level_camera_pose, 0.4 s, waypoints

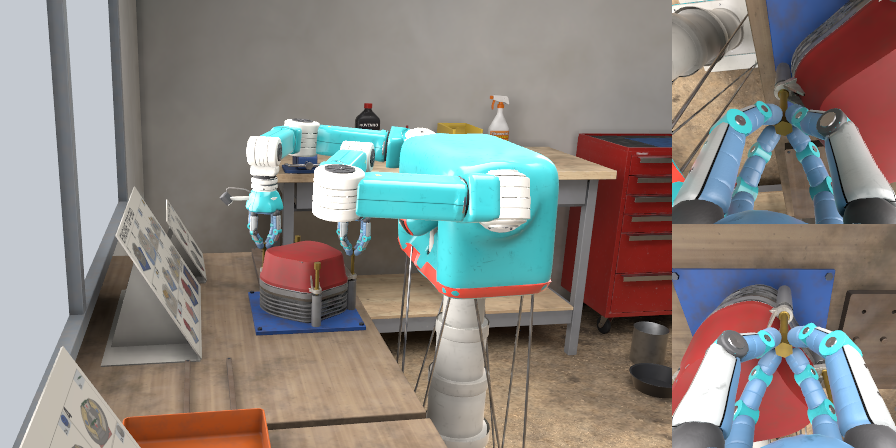R -153 489 1616, 0 100 0, 56 0 83, 11, tips 0 -13 124, 13 0 124, 0 12 124, -12 0 124. L 54 490 1589, -1 100 0, -65 0 -76, 11, tips 0 11 125, 11 0 124, 0 -14 124, -13 0 124. Base. Camera 1469, 1 26 96, 100 -3 0
R462622654500600500556500583011t500500500i500500500m500500500r500500500 L513623647499600500435500424011t500500500i500500500m500500500r500500500 B500500500

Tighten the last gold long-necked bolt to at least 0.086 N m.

R462622654500600499587500550000t500512494i483500492m500485492r513500492 L513623647499600500409500460000t500486491i481500488m500519489r517500489
